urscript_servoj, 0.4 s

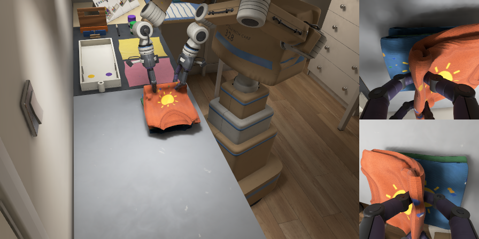R joints 117 -3 -133 58 -36 48 -79, 520 -38 882, 1 34 -94, -33 -89 -32, 3, tips 0 -11 144, 0 9 144. L joints 126 -12 -114 91 -60 11 86, 430 -7 882, 34 -6 -94, 30 95 5, 2, tips 0 11 144, 0 -8 144. Torso joints 388. Base. Camera 1028 848 1584, -45 -62 -65, -82 56 4
servoj([2.0430, -0.0508, -2.3166, 1.0134, -0.6347, 0.8408, -1.3825]) # right
rq_move(249) # right
set_thumb([0.000, -0.011, 0.144]) # right
set_index([0.000, 0.009, 0.144]) # right
servoj([2.2006, -0.2073, -1.9969, 1.5887, -1.0413, 0.1873, 1.5068]) # left
rq_move(251) # left
set_thumb([0.000, 0.011, 0.144]) # left
set_index([0.000, -0.008, 0.144]) # left
set_torso([0.388])
set_base([0.000, 0.000, 0.0000])

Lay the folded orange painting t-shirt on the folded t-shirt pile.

servoj([2.0417, -0.0522, -2.3298, 1.0195, -0.6409, 0.8414, -1.3870]) # right
rq_move(255) # right
set_thumb([0.000, 0.014, 0.129]) # right
set_index([0.000, -0.026, 0.121]) # right
servoj([2.1850, -0.2154, -1.9969, 1.5777, -1.0343, 0.1820, 1.5095]) # left
rq_move(255) # left
set_thumb([0.000, -0.014, 0.129]) # left
set_index([0.000, 0.026, 0.120]) # left
set_base([0.000, 0.000, 0.0002])
